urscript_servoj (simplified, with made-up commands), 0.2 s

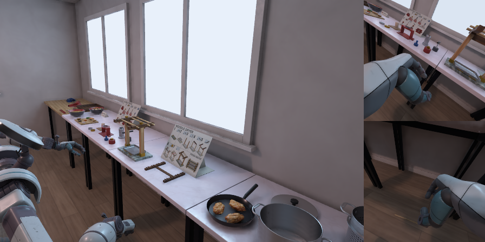R joints 68 80 -51 126 50 -35 59, 629 -293 533, -3 37 -93, 100 7 0, 17, tips 24 33 133, 25 87 135, 9 54 93. L joints 92 116 -61 141 30 -26 142, 615 431 832, 58 -58 -58, -70 -71 1, 47, tips 21 -24 153, 30 -91 155, 6 -91 154. Torso joints 150. Base. Camera 137 -1413 1577, 62 74 -26, 77 -63 3
right: servoj([1.1827, 1.4049, -0.8938, 2.1991, 0.8641, -0.6063, 1.0301])
right: rq_move(218)
right: set_thumb([0.024, 0.033, 0.133])
right: set_index([0.025, 0.087, 0.135])
right: set_middle([0.009, 0.054, 0.093])
left: servoj([1.6039, 2.0160, -1.0587, 2.4556, 0.5185, -0.4618, 2.4817])
left: rq_move(155)
left: set_thumb([0.021, -0.024, 0.153])
left: set_index([0.030, -0.091, 0.155])
left: set_middle([0.006, -0.091, 0.154])
set_torso([0.150])
set_base([0.000, 0.000, 0.0000])

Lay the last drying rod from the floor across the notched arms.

right: servoj([1.1422, 1.2659, -0.9131, 2.1318, 0.6673, -0.6814, 1.0735])
right: rq_move(226)
right: set_thumb([0.024, 0.034, 0.133])
right: set_index([0.026, 0.082, 0.135])
left: servoj([1.6054, 2.0161, -1.0603, 2.4554, 0.5171, -0.4602, 2.4827])
left: rq_move(156)
